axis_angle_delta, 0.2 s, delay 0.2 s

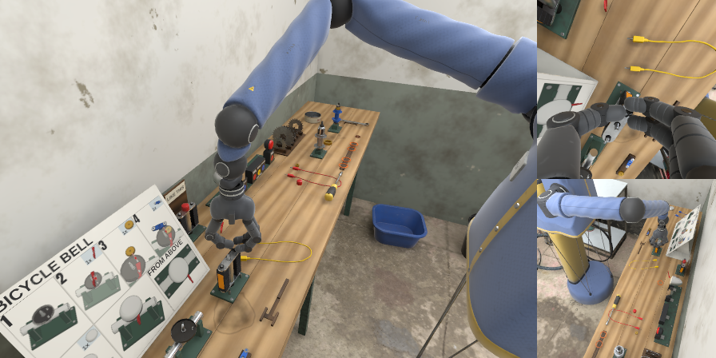R 700 97 116, 0 1 -100, -86 -51 0, 0, tips 0 -13 159, 15 6 158, -15 12 161. Base. Camera 333 610 736, 39 -75 -54, -88 -47 2

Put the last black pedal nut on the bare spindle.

position: -0.4 -0.1 0.0; rotation: 0.00 0.00 -1.00 29.4; gripper: 0.0; thumb: 0.0 -0.1 0.0; index: 0.0 0.0 0.0; middle: 0.0 -0.1 0.0
base: 0.0 0.0 0.0
